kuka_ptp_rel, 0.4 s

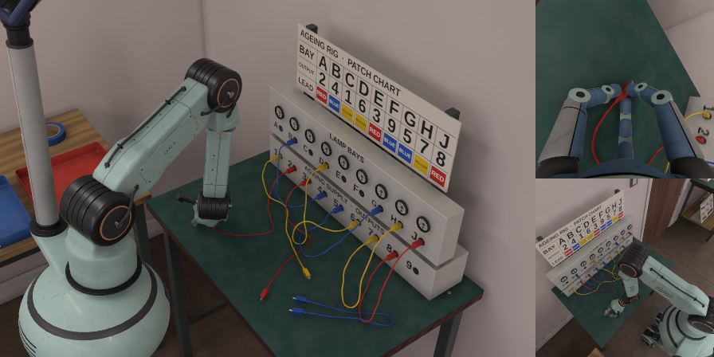R joints -14 57 128 -45 -49 49, 372 245 777, 27 64 -72, 94 0 35, 12, tips 0 -14 144, 10 5 147, -13 9 146. Torso joints 312. Base. Camera -317 -1074 2090, 44 64 -63, 82 -57 0

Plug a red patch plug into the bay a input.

PTP_REL {A1 0.13, A2 -1.04, A3 0.89, A4 -0.18, A5 0.04, A6 0.07}
GRIP(0.0)
SET_thumb({thumb_x 0.0, thumb_y 5.8, thumb_z -2.1})
SET_index({index_x -4.5, index_y -1.9, index_z -3.6})
SET_middle({middle_x 7.7, middle_y -4.2, middle_z -3.3})
